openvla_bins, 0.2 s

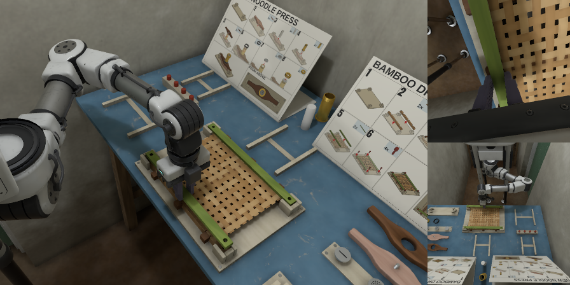R -70 117 826, -4 72 69, 79 -39 46, 21. Base. Camera 739, 7 -70 -71

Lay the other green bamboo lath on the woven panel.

127 130 131 128 128 128 0 128 128 128
